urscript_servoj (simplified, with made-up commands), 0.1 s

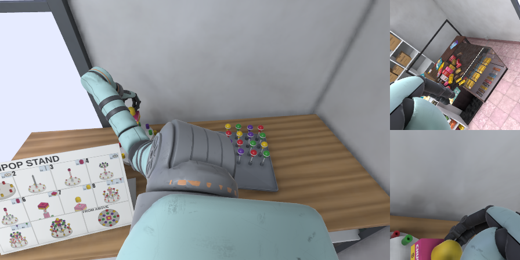R joints 27 32 46 78 16 -134 115, 316 -683 234, 4 -1 -100, -56 -83 -1, 23, tips 12 20 104, 20 55 105, 6 56 105. L joints 105 90 -62 108 131 -108 80, 416 292 606, 0 0 -100, -100 0 0, 81, tips 13 10 103, 18 -89 104, 3 -90 105. Torso joints 431. Base. Head -85 44. Camera 2 -83 719, 6 -72 -69, -100 -9 0
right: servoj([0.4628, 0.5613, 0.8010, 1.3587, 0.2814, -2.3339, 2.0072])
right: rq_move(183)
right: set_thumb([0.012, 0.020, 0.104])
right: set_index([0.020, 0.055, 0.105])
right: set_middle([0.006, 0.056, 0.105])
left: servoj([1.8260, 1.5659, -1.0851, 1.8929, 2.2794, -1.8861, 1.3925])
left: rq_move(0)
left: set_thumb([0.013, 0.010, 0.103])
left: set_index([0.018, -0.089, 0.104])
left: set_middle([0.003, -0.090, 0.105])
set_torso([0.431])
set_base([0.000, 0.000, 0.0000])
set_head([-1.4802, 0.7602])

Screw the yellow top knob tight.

right: servoj([0.6740, 0.5814, 0.9393, 1.0769, 0.0863, -2.4676, 2.4094])
right: rq_move(229)
right: set_thumb([0.014, 0.034, 0.101])
right: set_index([0.019, 0.050, 0.103])
right: set_middle([0.005, 0.048, 0.102])
left: servoj([1.8262, 1.5684, -1.0846, 1.8961, 2.2810, -1.8856, 1.3935])
set_base([0.000, 0.000, 0.0005])
